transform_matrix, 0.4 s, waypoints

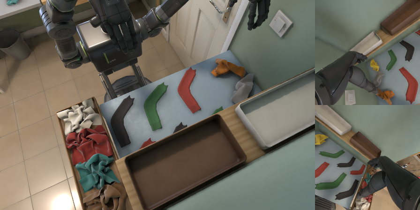R 370 12 587, 0 0 -100, 100 0 0, 96, tips 15 -11 123, 21 104 125, 4 105 125, -13 106 122, -28 104 103. L 443 396 553, 0 0 -100, -100 0 0, 96, tips 15 11 123, 21 -104 125, 4 -105 125, -13 -106 122, -28 -104 103. Base. Camera 807 -83 1043, -37 15 -92, 44 90 -3
right matrix: 0.000 1.000 0.002 0.370 1.000 0.000 -0.001 0.012 -0.001 0.002 -1.000 0.587; gripper: 0.096; thumb: 0.015 -0.011 0.123; index: 0.021 0.104 0.125; middle: 0.004 0.105 0.125; ring: -0.013 0.106 0.122; little: -0.028 0.104 0.103
left matrix: -0.003 -1.000 -0.002 0.443 -1.000 0.003 -0.002 0.396 0.002 0.002 -1.000 0.553; gripper: 0.096; thumb: 0.015 0.011 0.123; index: 0.021 -0.104 0.125; middle: 0.004 -0.105 0.125; ring: -0.013 -0.106 0.122; little: -0.028 -0.104 0.103
base: 0.000 0.000 0.000

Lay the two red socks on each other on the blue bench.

right matrix: -0.030 1.000 0.002 0.383 1.000 0.030 -0.005 -0.011 -0.006 0.002 -1.000 0.525; gripper: 0.064; thumb: 0.015 0.009 0.124; index: 0.021 0.085 0.126; middle: 0.004 0.085 0.125; ring: -0.012 0.085 0.122; little: -0.027 0.091 0.109
left matrix: -0.056 -0.998 -0.003 0.441 -0.998 0.056 -0.001 0.381 0.001 0.003 -1.000 0.492; gripper: 0.064; thumb: 0.015 -0.009 0.124; index: 0.021 -0.085 0.126; middle: 0.004 -0.085 0.125; ring: -0.012 -0.085 0.122; little: -0.027 -0.091 0.109
